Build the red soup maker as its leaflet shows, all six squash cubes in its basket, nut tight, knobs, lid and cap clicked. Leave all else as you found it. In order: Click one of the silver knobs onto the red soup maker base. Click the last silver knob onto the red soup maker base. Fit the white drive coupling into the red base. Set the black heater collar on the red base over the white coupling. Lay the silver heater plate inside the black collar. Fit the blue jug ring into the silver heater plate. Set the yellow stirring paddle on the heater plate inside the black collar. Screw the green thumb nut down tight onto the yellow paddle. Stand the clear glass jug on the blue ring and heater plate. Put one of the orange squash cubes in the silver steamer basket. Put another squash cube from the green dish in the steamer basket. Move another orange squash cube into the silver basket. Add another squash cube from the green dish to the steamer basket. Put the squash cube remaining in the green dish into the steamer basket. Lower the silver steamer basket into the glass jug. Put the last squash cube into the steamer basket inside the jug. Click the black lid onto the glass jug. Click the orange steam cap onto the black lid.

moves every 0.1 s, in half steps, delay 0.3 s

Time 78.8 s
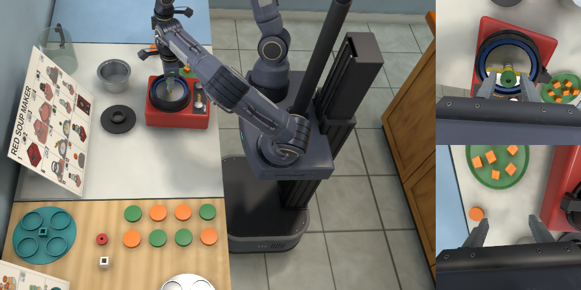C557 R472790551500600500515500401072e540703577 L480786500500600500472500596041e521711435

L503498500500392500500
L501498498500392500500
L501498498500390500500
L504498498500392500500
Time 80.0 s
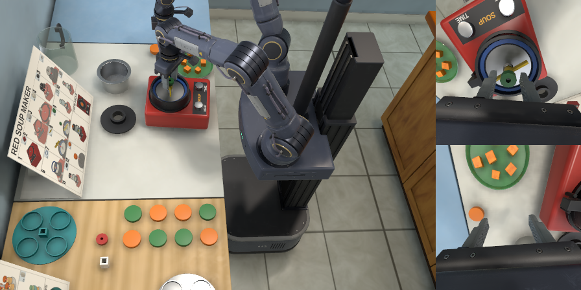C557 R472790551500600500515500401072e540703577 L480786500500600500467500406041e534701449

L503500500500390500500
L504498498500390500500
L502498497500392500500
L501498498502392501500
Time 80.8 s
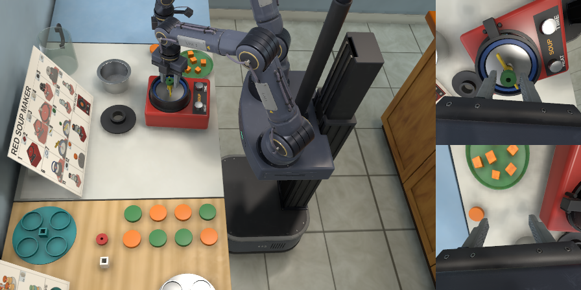C557 R472790551500600500515500401072e540703577 L480785500500600500593500464041e541699459

L503498500500436500500
L501498498500466500500
hold
hold
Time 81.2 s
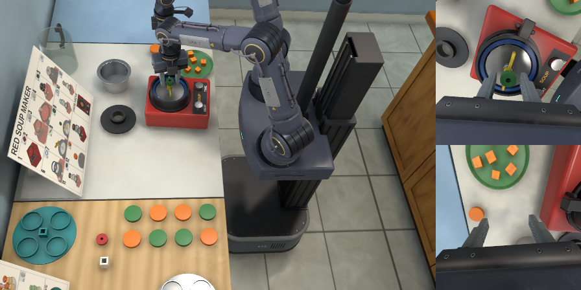C557 R472790551500600500515500401072e540703577 L480785500500600500594500535041e544699464

L502498497
hold
hold
hold
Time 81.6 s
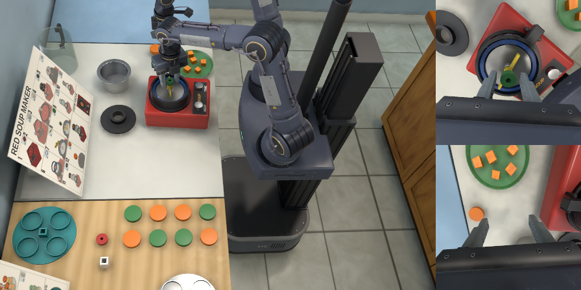C557 R472790551500600500515500401072e540703577 L480785500500600499587500549041e545699465

L502500497
hold
L502498497
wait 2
L502500497502498501460
hold
L501498498500500500500
L503498500
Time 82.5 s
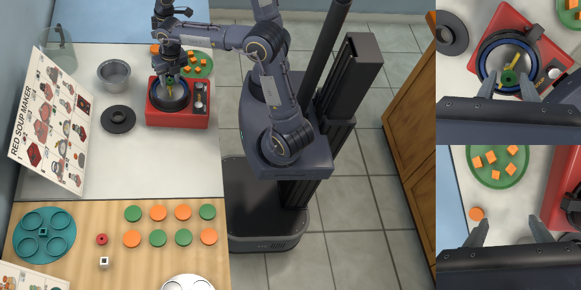C557 R472790551500600500515500401072e540703577 L480785500500600500587500549041e545699465

hold
hold
hold
hold
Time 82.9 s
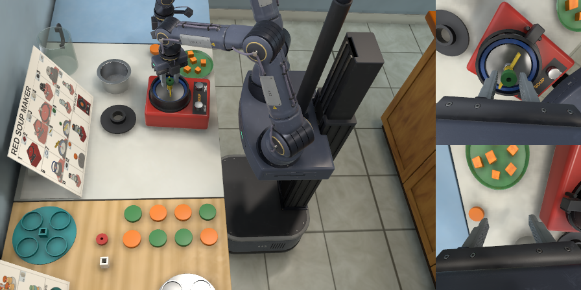C557 R472790551500600500515500401072e540703577 L480785500500600500587500549030e545699465

L502498497500516500500
L502498497500542500500
L502498497500570500500
L501498498500594500500
L503498500500604500500
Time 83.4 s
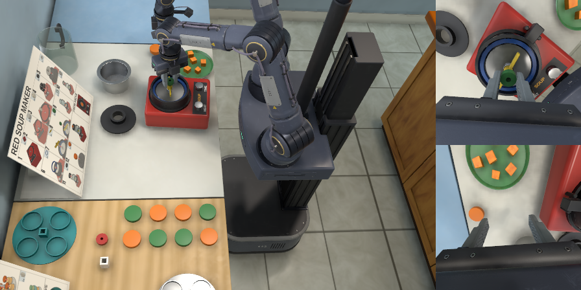C557 R472790551500600500515500401072e540703577 L480785500500600500589500545027e545699465

L503498500500608500500
L504498498501608498500
L502498497501610498500
L502498497500608500500
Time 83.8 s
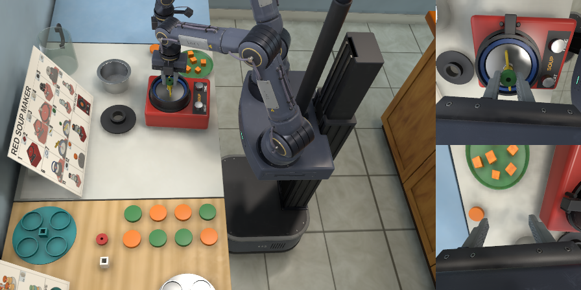C557 R472790551500600500515500401072e540703577 L480785500500600499599500483027e542699460

L504498498500612500500
L504500498500610500500
L504500498500610500500
L502500497500610500500
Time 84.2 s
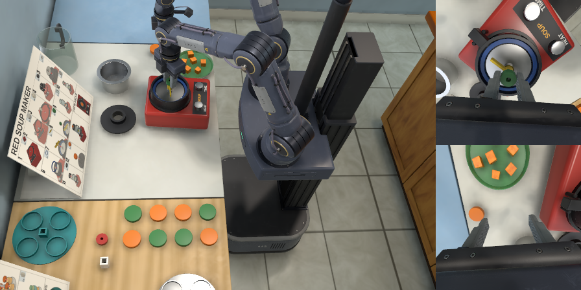C557 R472790551500600500515500401072e540703577 L480785500500600500548500412027e537700453

L502500497500610500500
L502500497498608499500
L502500497498610499500
L502500497500610500500
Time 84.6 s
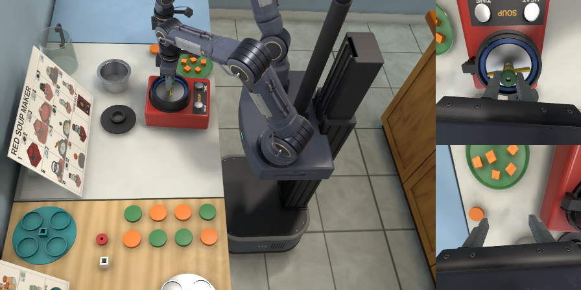C557 R472790551500600500515500401072e540703577 L480785500500600500479500402027e534701449

L502500497500608500500
L501500496500608500500
L501500496500610500500
L501500496500610500500
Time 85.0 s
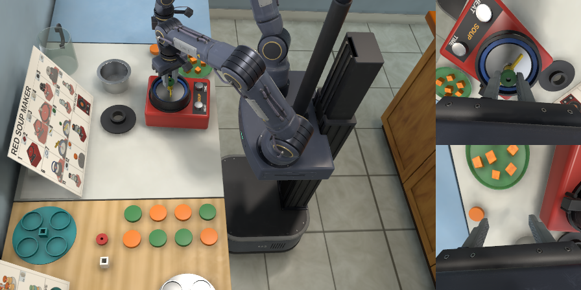C557 R472790551500600500515500401072e540703577 L480785500500600500410500456027e530704443

L502500497500610500500
L502500497500608500500
L502500497500610500500
L502500497500608500500
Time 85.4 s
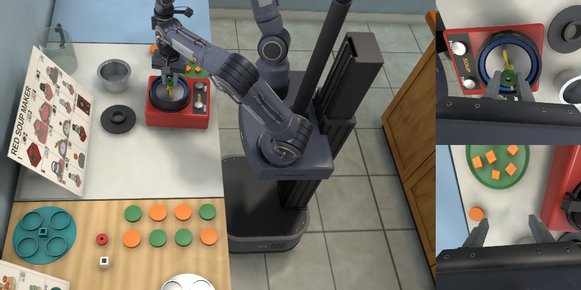C557 R472790551500600500515500401072e540703577 L480786500500600500406500535027e526707439

L501500498500612500500
L501500498500608500500
L501500498500606500500e476524482
L501500498500596500500
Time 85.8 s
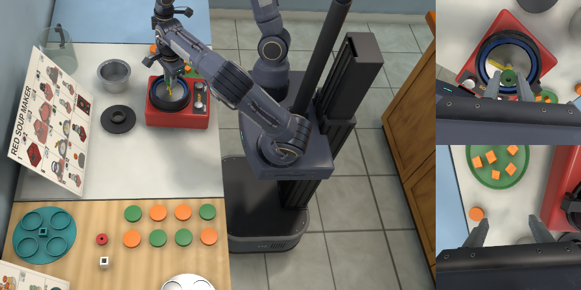C557 R472790551500600500515500401072e540703577 L480786500500600500462500592027e522711435

L501500498500576500500
L501500498500550500500
L501500498500522500500
hold
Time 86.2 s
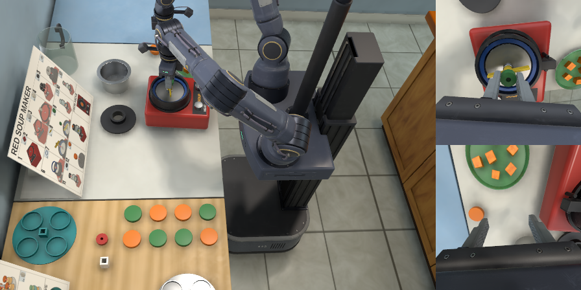C557 R472790551500600500515500401072e540703577 L480786499500600500534500594027e518715432

hold
L501500498500498500514
hold
hold
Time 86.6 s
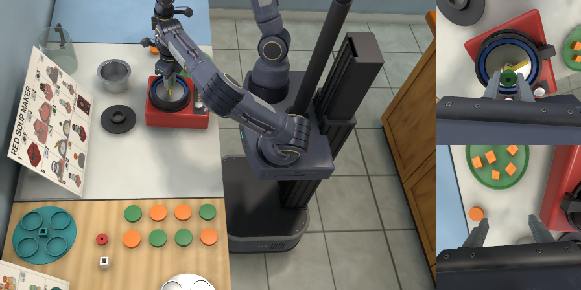C557 R472790551500600500515500401072e540703577 L480786499500600500548500588027e518715432

hold
hold
L503498500
L503498500500496500500
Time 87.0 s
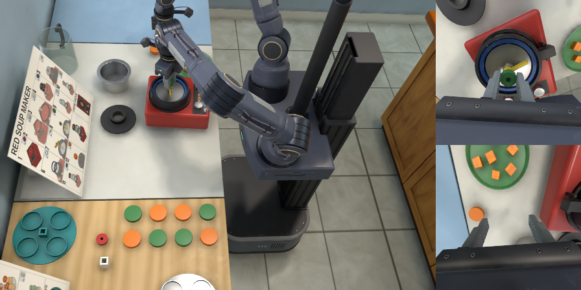C557 R472790551500600500515500401072e540703577 L480786499500600500548500588027e518715432

L503498500500472500500
L503498500500444500500
L503498500502418501500
L504498498500400500500
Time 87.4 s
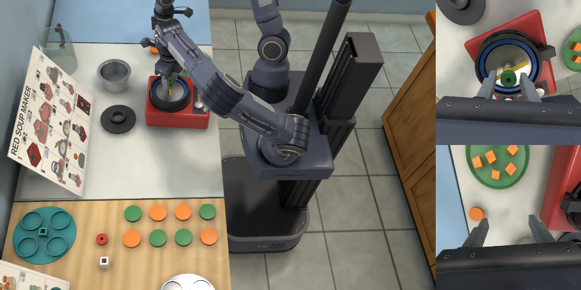C557 R472790551500600500515500401072e540703577 L480786499500600500544500590041e518715432

L502498497500392500500
L503498500500392500500
L503498500500390500500
L501498498500390500500
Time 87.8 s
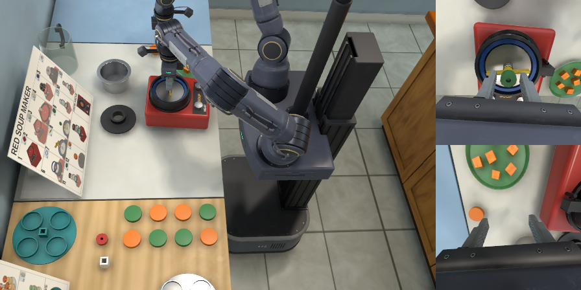C557 R472790551500600500515500401072e540703577 L480786499500600500482500598041e522711435

L501498498500392500500
L501498498500390500500
L503498500499390502500
L503498500500390500500
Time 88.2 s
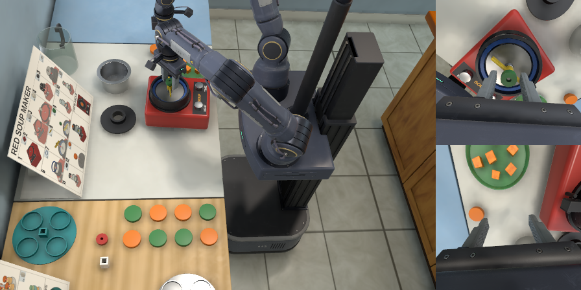C557 R472790551500600500515500401072e540703577 L480786499500600500423500563041e525708438

L504500498500390500500
L502500497500390500500
L501498498500392500500
L501498498500390500500
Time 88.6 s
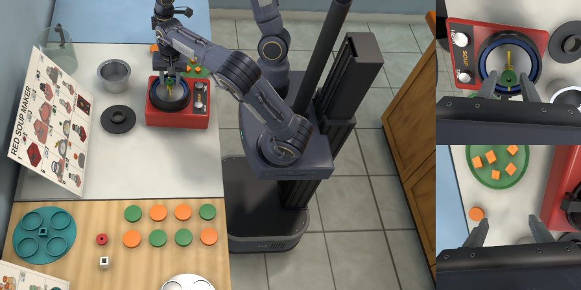C557 R472790551500600500515500401072e540703577 L480786500500600500403500477041e530704443

L501498498500390500500
L504498498500392500500
L503498500500390500500
L501498498500392500500
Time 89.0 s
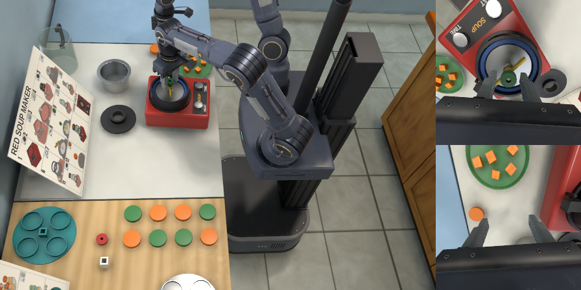C557 R472790551500600500515500401072e540703577 L480786500500600500449500414041e533702448

L501498498500390500500e511496518
L502498497500392500500
L502500497500390500500
L503500500500390500500
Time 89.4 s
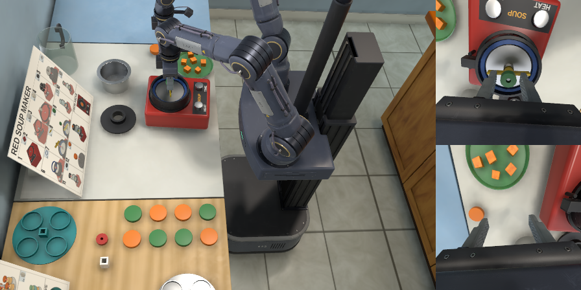C557 R472790551500600500515500401072e540703577 L480786500500600500528500404041e537700453

L503498500499392502500
L501498498499392502500
L501498498500392500500
L501500498500398500500
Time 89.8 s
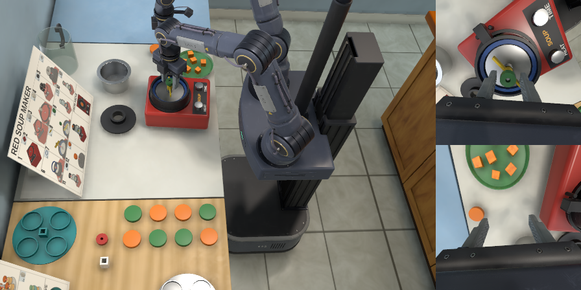C557 R472790551500600500515500401072e540703577 L480786500500600500589500454041e540699458

L504498498500414500500
L504498498502438501500
L502498497499464502500
hold
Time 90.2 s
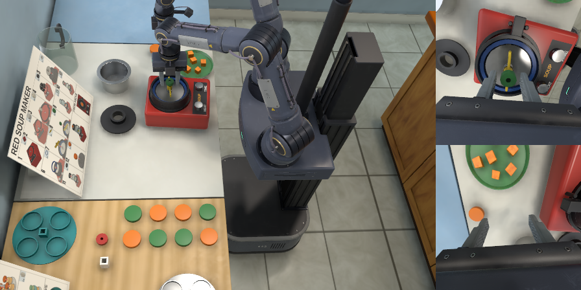C557 R472790551500600500515500401072e540703577 L480786500501600500596500529041e544699464

hold
hold
L501500498502502501460
hold
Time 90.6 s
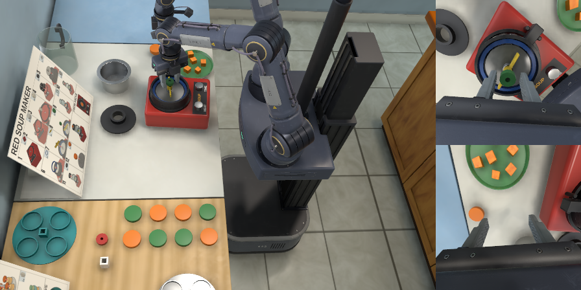C557 R472790551500600500515500401072e540703577 L480785500500600499587500550041e545699465

L502498497500500500500
hold
hold
hold
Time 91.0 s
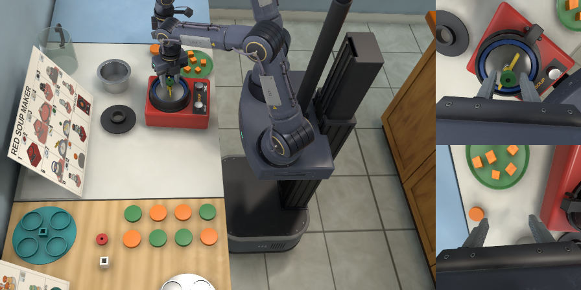C557 R472790551500600500515500401072e540703577 L480786500500600500587500549041e545699465

hold
hold
L503500500500516500500
L503500500500542500500
L503500500500570500500
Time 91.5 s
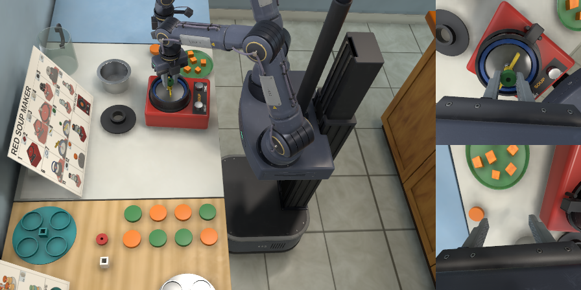C557 R472790551500600500515500401072e540703577 L480785499500600500587500549027e545699465

L503500500500594500500
L503500500501606498500
L503500500501608498500
L503500500501610498500
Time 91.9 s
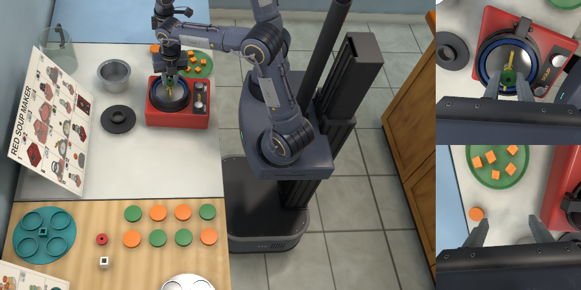C557 R472790551500600500515500401072e540703577 L480785499500600499599500514027e543699463

L504500498501610498500
L504500498500610500500
L504500498500610500500
L502500497501610498500
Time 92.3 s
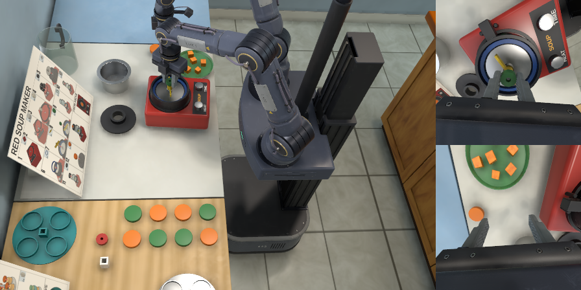C557 R472790551500600500515500401072e540703577 L480786500500600500579500439027e540699457

L502500497500608500500
L502500497500608500500
L502500497500610500500
L501500498500612500500
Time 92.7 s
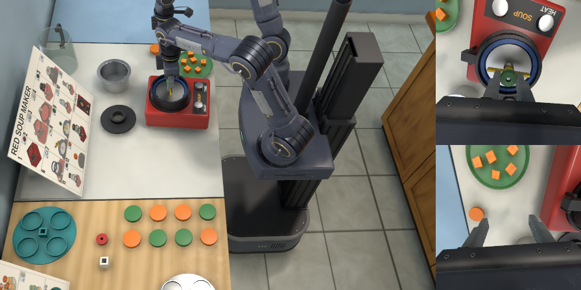C557 R472790551500600500515500401072e540703577 L480786500500600500500500400027e535701450

L502500497500610500500
L502500497500612500500
L502500497500610500500
L502500497500610500500
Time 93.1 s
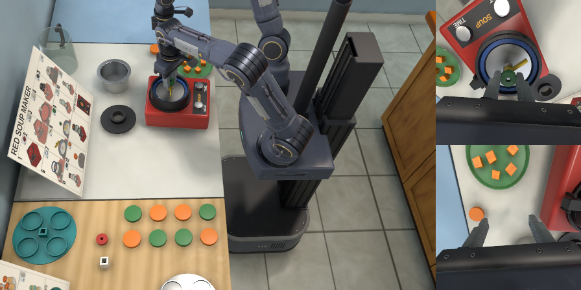C557 R472790551500600500515500401072e540703577 L480786500500600500434500425027e532702446

L502500497500608500500
L501500496500610500500
L501500496500610500500
L500500497500610500500
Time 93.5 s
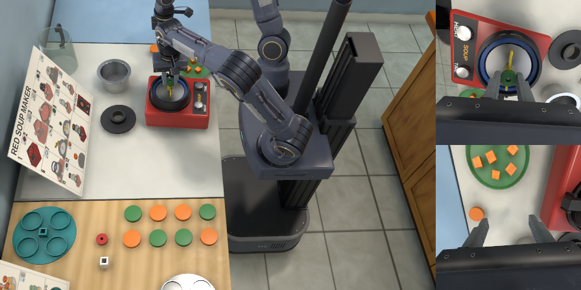C557 R472790551500600500515500401072e540703577 L480786500500600500400500495027e529705442

L501500498500610500500
L501500498500610500500
L501500498500610500500
L501500498500610500500
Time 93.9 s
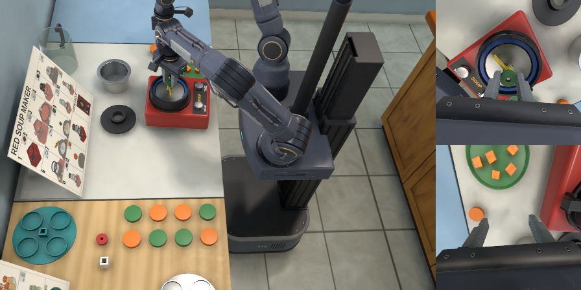C557 R472790551500600500515500401072e540703577 L480786500500600500435500576027e524709437

L501500498500608500500e477526480
L501500498500596500500
L501500498500576500500
L501500498500550500500
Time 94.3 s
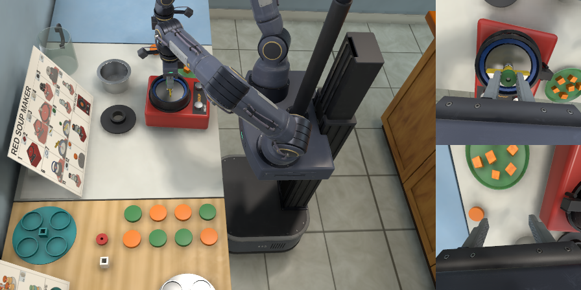C557 R472790551500600500515500401072e540703577 L480786500500600500500500600027e521712434

hold
hold
L503500500500500500500
hold
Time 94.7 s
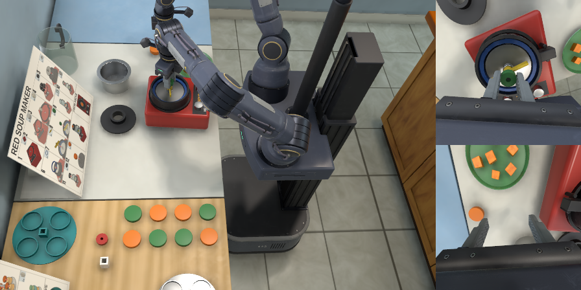C557 R472790551500600500515500401072e540703577 L480786499500600500547500588027e518716432

L503500500502500501515
hold
hold
hold
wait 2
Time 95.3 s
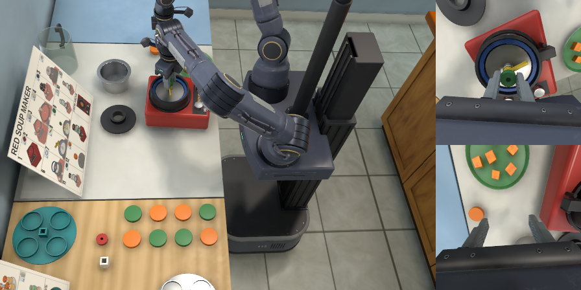C557 R472790551500600500515500401072e540703577 L480786500500600500548500588036e518715432

L501498498500486500500
L501498498500458500500
L501498498500430500500
L504498498500406500500
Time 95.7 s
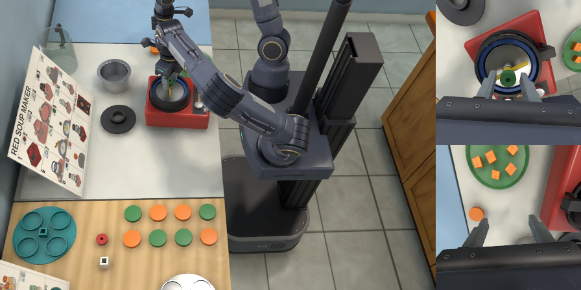C557 R472790551500600500515500401072e540703577 L480786500500600500547500589042e518715432

L504498498500396500500
L503498500500390500500
L501500498500390500500
L501498498500392500500
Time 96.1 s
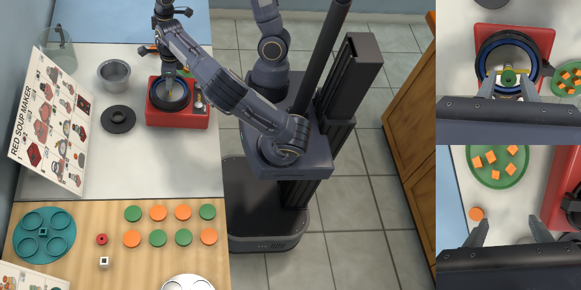C557 R472790551500600500515500401072e540703577 L480786499500600500482500598042e521712434

L503498500500392500500
L503498500500390500500
L501498498500390500500
L502498497499392502500
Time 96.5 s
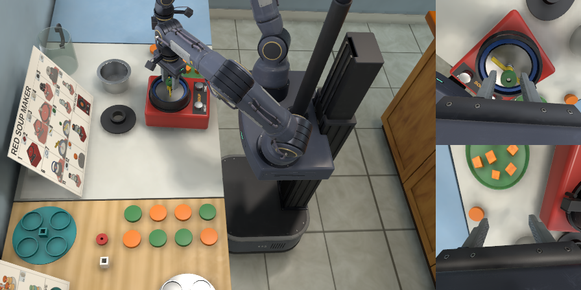C557 R472790551500600500515500401072e540703577 L480786500500600500417500555042e525708438

L501498498499390502500
L503500500500390500500
L503500500500390500500
L504498498500390500500
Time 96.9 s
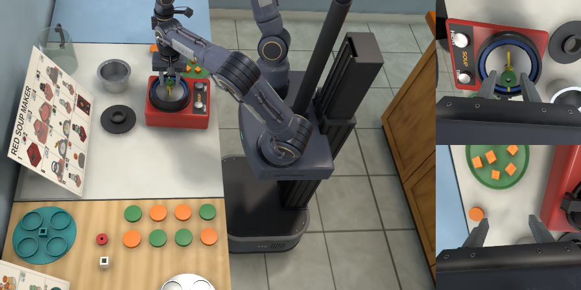C557 R472790551500600500515500401072e540703577 L480786500500600500401500488042e528705441

L502498497502392501500
L501498498500390500500
L501498498500390500500
L501498498500392500500
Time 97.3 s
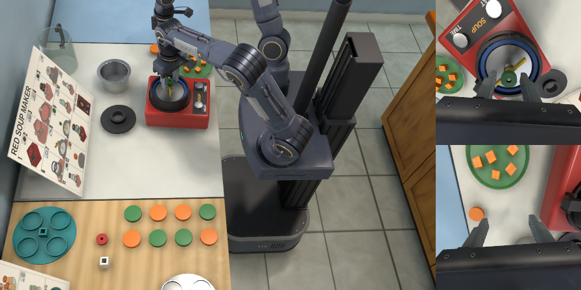C557 R472790551500600500515500401072e540703577 L480786500500600500441500419042e532703446

L502498497500392500500
L503500500500392500500
L503500500500392500500
L502498497499390502500e513496520
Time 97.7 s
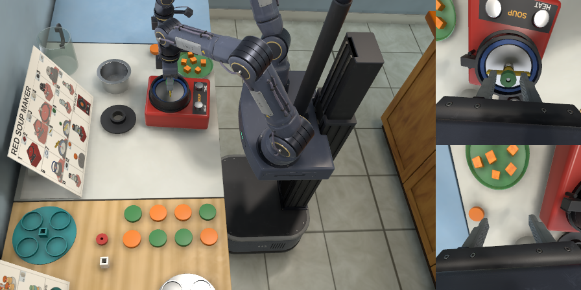C557 R472790551500600500515500401072e540703577 L480786499500600500528500404042e536701452

L502498497499390502500
L503498500500390500500
L503498500500392500500
L501498498500392500500
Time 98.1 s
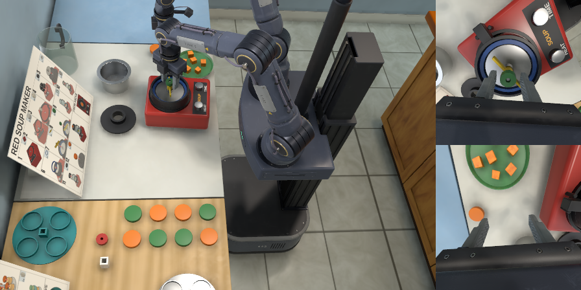C557 R472790551500600500515500401072e540703577 L480786499500600500584500445042e539700456

L501500498502404501500
L501500498502422501500
L504498498500452500500
L502498497500480500500
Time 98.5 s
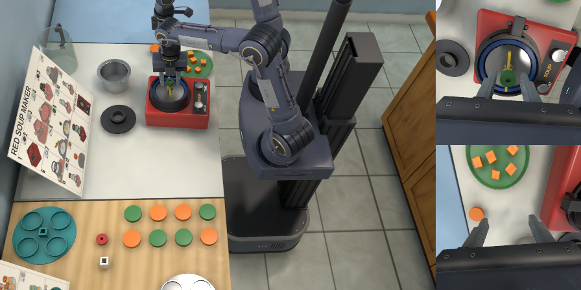C557 R472790551500600500515500401072e540703577 L480786500500600500596500529042e543699463

hold
hold
hold
L503498500499500502460
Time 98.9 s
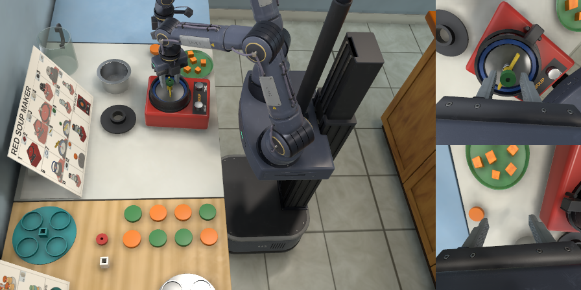C557 R472790551500600500515500401072e540703577 L480786500500600500587500549042e544699464

L503498500499500502460
L504500498500500500460
L502500497
hold
L501498498500500500471
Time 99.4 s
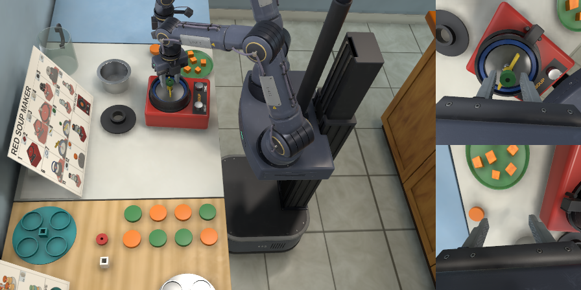C557 R472790551500600500515500401072e540703577 L480786500500600500587500549042e545699465

hold
hold
L501498498500516500500
L501498498500542500500
L501498498500570500500
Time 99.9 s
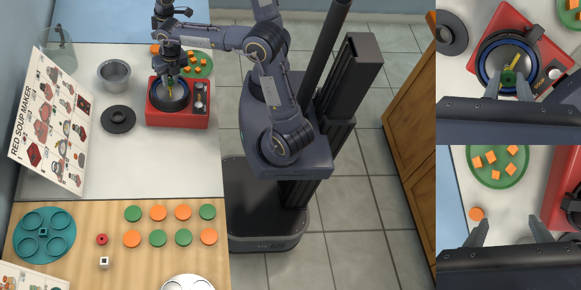C557 R472790551500600500515500401072e540703577 L480786499500600500587500549027e544699464

L501498498500592500500
L504498498500604500500
L504498498500608500500
L502498497500608500500
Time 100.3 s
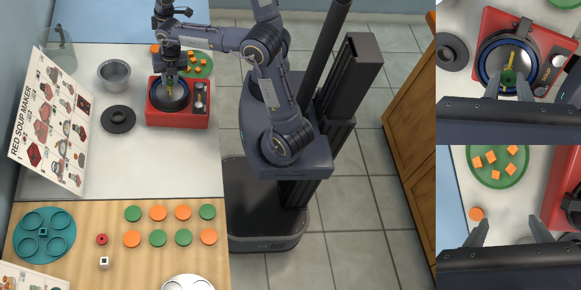C557 R472790551500600500515500401072e540703577 L480786500500600500599500514027e543699462

L502498497500608500500
L504498498500610500500
L504498498500608500500
L503498500500612500500
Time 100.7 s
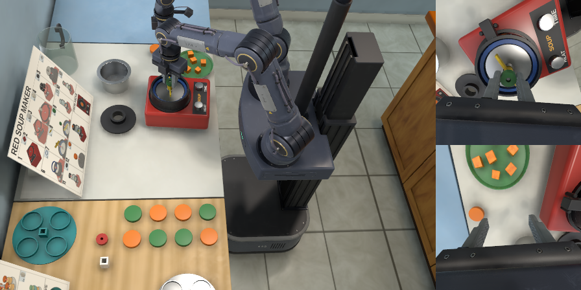C557 R472790551500600500515500401072e540703577 L480786500500600500572500430027e538700455

L501498498501610498500
L501498498501610498500
L501498498500608500500
L502498497500610500500
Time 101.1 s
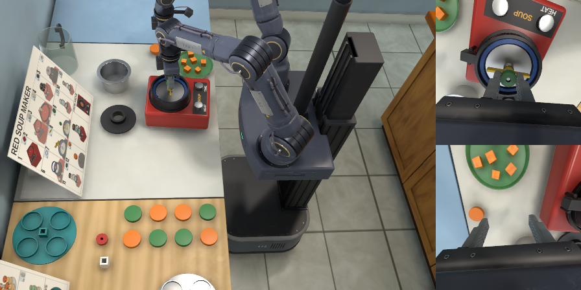C557 R472790551500600500515500401072e540703577 L480786500500600500499500400027e535701450

L502498497500610500500
L502498497500608500500
L502500497500608500500
L502500497500610500500
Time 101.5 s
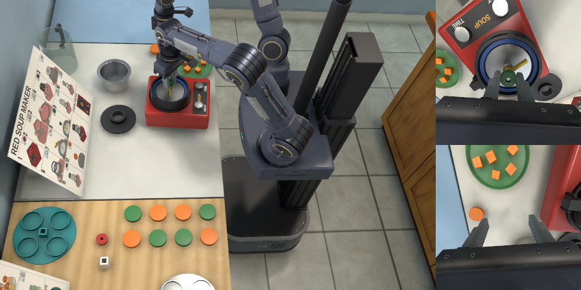C557 R472790551500600500515500401072e540703577 L480786500500600500434500425027e532703446

L502500497500606500500
L502500497500608500500
L502500497500610500500
L502500497500608500500
